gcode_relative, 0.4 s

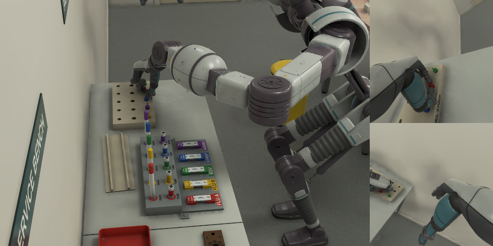R 659 -160 283, 0 0 -100, 100 0 0, 119, tips 21 -14 152, 30 130 154, 6 130 155. L 750 100 28, 16 1 -99, -57 82 -8, 3, tips 24 -39 133, 27 -71 135, 9 -54 92. Camera 792 1739 1014, -10 -82 -57, -99 11 1

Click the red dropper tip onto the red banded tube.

T1 G91 G1 X0.0 Y0.1 Z0.0
T2 G91 G1 X0.2 Y0.6 Z12.3 A0.0 B0.0 C0.0 S0.0
T2 M100 (thumb) 1.5 -4.1 -3.2
T2 M100 (index) 1.2 3.2 -2.8
T2 M100 (middle) 0.0 1.0 -4.1
